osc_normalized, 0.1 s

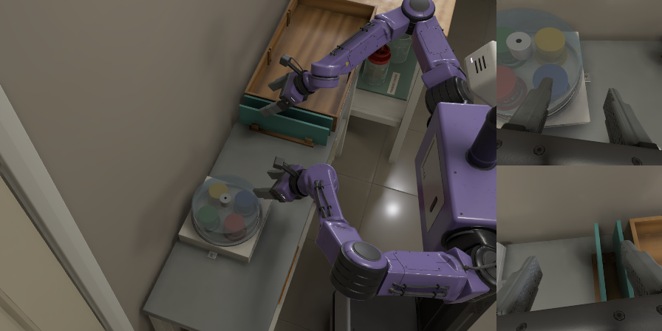R 545 -332 187, 72 -13 -68, -18 -98 0, 94. L 533 -57 147, 67 -35 -65, -47 -88 0, 62. Camera 490 764 1395, 6 -57 -82, -100 -10 -1

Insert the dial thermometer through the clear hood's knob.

[0.000, 0.000, 0.000, 0.000, 0.000, 0.000, -1.00, -0.131, -0.065, -0.010, 0.003, 0.003, -0.074, -0.31]
